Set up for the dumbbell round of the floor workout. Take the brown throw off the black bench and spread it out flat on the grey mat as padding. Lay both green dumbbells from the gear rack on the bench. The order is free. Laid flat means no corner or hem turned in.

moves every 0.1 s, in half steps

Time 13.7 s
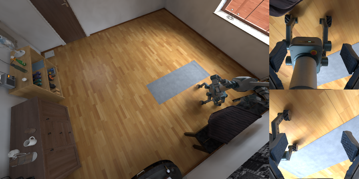C566 R815892360500600501400500510096e805816437 L922884357499600500401499510096e996839328

R502496502 L502498502
B500498501
B502492505
B504484510
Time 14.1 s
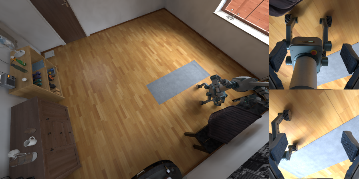C566 R815891359500600501400499509096e804816436 L921884356499600500400499509096e995840328

B505476516
B507469520
L496496502 B509462525
R496500502 B511456529
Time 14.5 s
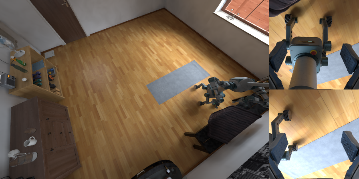C566 R807891349500600501400499502096e792816427 L913884353499600500400499503096e989839330

B512450533
B513445537
B515440540
B516436542
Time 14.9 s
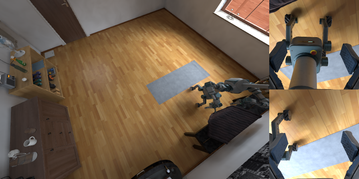C566 R794891330499600501400500491096e772816407 L899884346499600500400499491096e978839331

B517434544
B517432545
B518431546
B518430546
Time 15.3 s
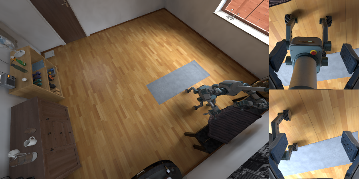C566 R781892305500600501403500478096e750816379 L883884336500600500402499478096e964839332

B518431545
B517432545
B517434543
B516438541
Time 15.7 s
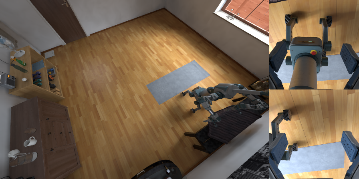C566 R772892280499600501406500465096e731816348 L869884323500600500406500465096e950839330

B515442538
B513447535
B511452532
B510458528
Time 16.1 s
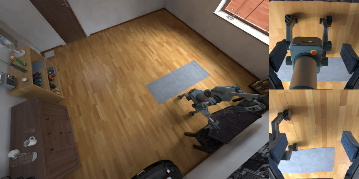C566 R768892259499600501410500456096e720816322 L860884313500600500410500456096e940840328

B508465523
B506472518
B505479514
B503487509
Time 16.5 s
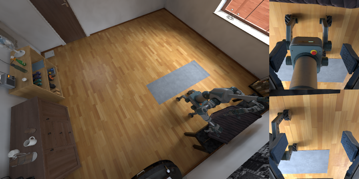C566 R767892249499600501413500451096e715816307 L856884307500600500413500451096e934840326

hold
hold
hold
hold
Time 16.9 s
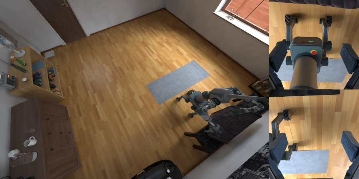C566 R768891249499600501413500451096e714816306 L857884307499600500413499451096e934840326

hold
hold
hold
hold
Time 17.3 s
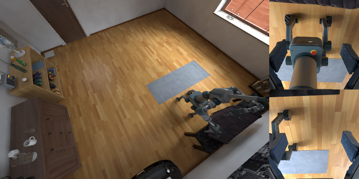C566 R767892249499600501413500451096e714816306 L856884307500600500413499451096e933840326

hold
R500498502 L500498502
R500508502e499524488 L500508502e497542490
R500518502e497538488 L500518502e495576482
R500520502e499536490 L500520502e493580480
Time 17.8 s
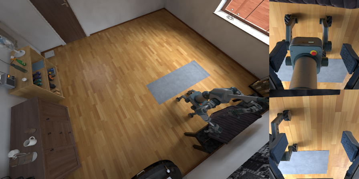C566 R767894249499600501413500451096e714820305 L856886307499600500413499451096e932847324

Re500522494 Le491554487
hold
R500492504
R500496504
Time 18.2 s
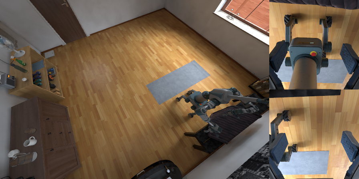C566 R767895249499600501413500451096e714821306 L856887307500600500413499451096e931854322

hold
hold
R504500500 L504506506e508498503
R508504497500502498500 L511518509498502500500e519488511
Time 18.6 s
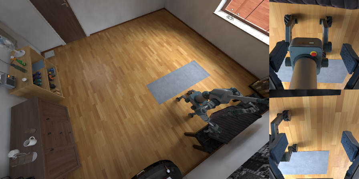C566 R767895249499600501413500451096e714822305 L856888307500600500413499451096e932853323

R518512497498506498500 L519536517496504500500e530482520
R526516494496508498500 L528550526494506500496e540494527
R531524492496510496500 L537568533492508503500e544524533
R537532487496512494500 L543582535492508503494e551550538
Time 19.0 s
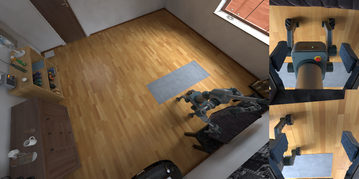C566 R772900247501600499410501456096e714826301 L862899312499600495411497455092e940853328

R539532485496512494500 L545588537492508501500e549558543
R539532485496512494500 L543588539490510501500
R539532485496512494500 L543586539490510503500
R539534487496512494500e509566461 L543586539492508501496
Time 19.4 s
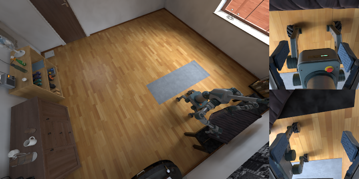C566 R781908243505600496407503464096e715837293 L871919319498599488408493461090e951865339

R539532487494512494500 L543588539492508501500
R537532487494512494500 L543588539490508501497
R539532487496512494500 L545586539490508501500e540546579
R541530487496512494500 L543586537490510501500e536538582
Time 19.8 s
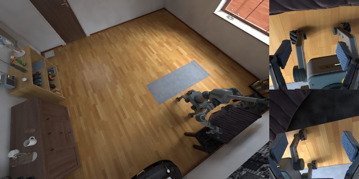C566 R789916240508599492404505473096e720838286 L880939327497598482406491467083e959877355

R539530487496512494500 L543586535490510501500e532534584
R537526489496512494500 L545582535488510503500e529528590
R533522492498512494500 L546576533484514503500e527518596
R527516492498512496500 L548572529480518501497e523510599
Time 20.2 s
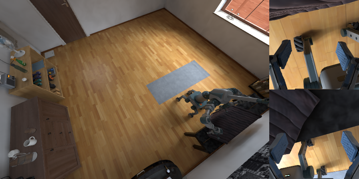C566 R798923237510599490402508482096e729832278 L890958334494596474404487476083e965883375

R522510492500512498500 L550566526476520502500e519502597
R518508495502514498500 L552562524474522504500
R516506497502516498500 L552560522474524504500e507500602
R514504497502514498500 L552556522472526504500e499500596
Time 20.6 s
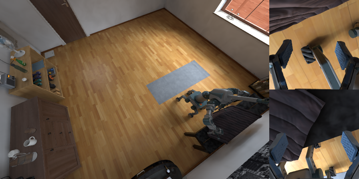C566 R802926236510599489401509493096e735830274 L901972340487590459401483495080e968883396

R516504497502514498500 L552556522470526502500
R516506497504514498500 L552558522470524502500
R514504497504514498500 L550554520474522504500
R512502495502514498500 L545548517476522504500
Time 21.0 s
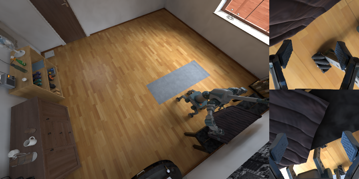C566 R805927235510599491401511503096e739829271 L912985345476580445403483517080e966884412

R510502497502510500500 L537540513478518504500
R506502500502506500500 L523528510486512501500
R504498500500504498500 L517516509492508501500
R502498500500504498500 L506510498490508501500
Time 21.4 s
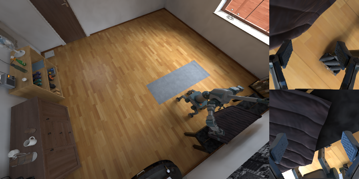C566 R807928234510599491401511509096e741829270 L918992347469574440406484530080e961889422

R502500500502504500500 L504512496490508503500
R504500500502504500500 L512514505492504501500
R504498500500504500500 L519516511494504498500e452538554
R502498500500504500500 L519514507494504498500e451538542
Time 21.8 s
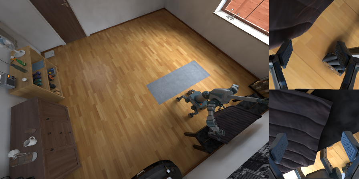C566 R808929234510599492401511512096e743829269 L920995348465570438408486535079e952897434

R504500500500506500500 L522522502490508499500e440550536
R508502497502512498500 L536542497482514499500e421578522
R510504497504520498500 L543562489476520502500e417598486
R512504497506524498500 L544572471472524502500
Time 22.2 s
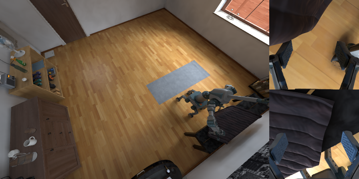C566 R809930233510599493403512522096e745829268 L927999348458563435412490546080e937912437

R512502497506524498500 L539570459474524502500
R508502499506522498500 L533564457478520502500
R506500498504518498500 L529552462482516499500
R504498500502512498500 L520536472488512499500
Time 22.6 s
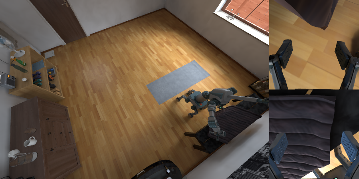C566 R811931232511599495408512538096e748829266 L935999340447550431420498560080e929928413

R502498500502508500500 L513522483494508498500
R500498502
hold
hold
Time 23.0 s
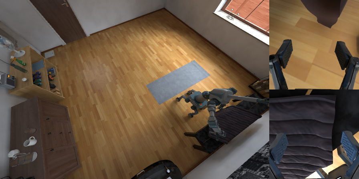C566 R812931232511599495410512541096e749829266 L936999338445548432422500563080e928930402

hold
hold
hold
R498494502 L500494500
L498492500
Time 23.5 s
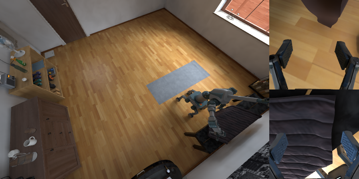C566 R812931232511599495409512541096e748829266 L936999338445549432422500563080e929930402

L498494502
hold
hold
hold
R496494502
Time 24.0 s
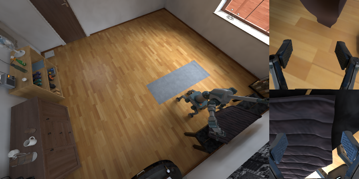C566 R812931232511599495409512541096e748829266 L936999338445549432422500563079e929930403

R490492499498502500500
R477488492496504500500
R463482485496506502500
R448478480494510504500
